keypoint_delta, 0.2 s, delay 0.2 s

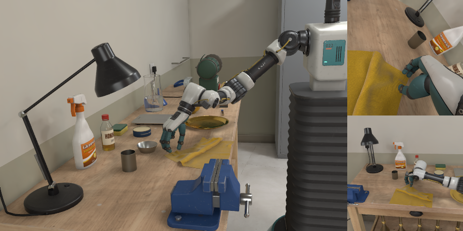R -17 449 1195, -1 100 0, -85 -1 -53, 28, tips 15 35 125, 21 78 125, 4 77 126, -10 40 66, -21 39 60. Camera 1362, -1 26 97, 100 6 0

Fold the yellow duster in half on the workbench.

R500507499504499503496499498t500500500i500501500m500501500r500500499l500500500
